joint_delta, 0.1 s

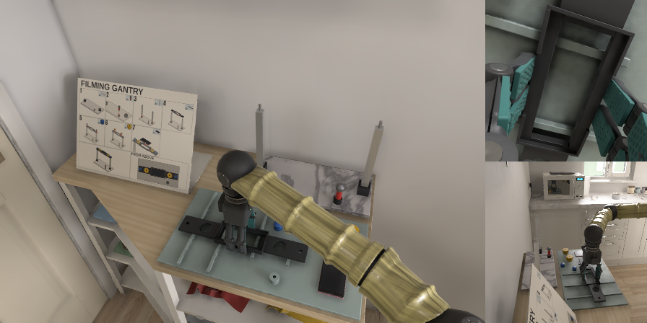R joints 76 25 98 106 79 95 154, 666 60 31, 0 0 -100, -96 -27 0, 66. Torso joints 588. Camera 232 -277 765, 61 44 -66, 56 -83 -5

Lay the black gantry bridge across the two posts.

R506500503502506504501490
